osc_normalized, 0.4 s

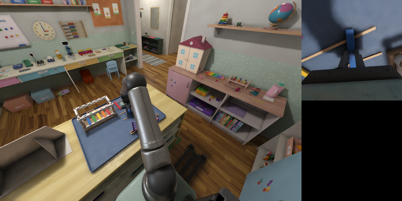R 597 -183 26, 0 0 -100, 35 94 0, 18. Base. Camera -6 94 732, 55 -50 -67, -67 -74 0

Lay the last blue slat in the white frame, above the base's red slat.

[0.002, 0.000, 0.102, 0.000, 0.000, 0.000, 1.00, 0.000, 0.000, 0.000]
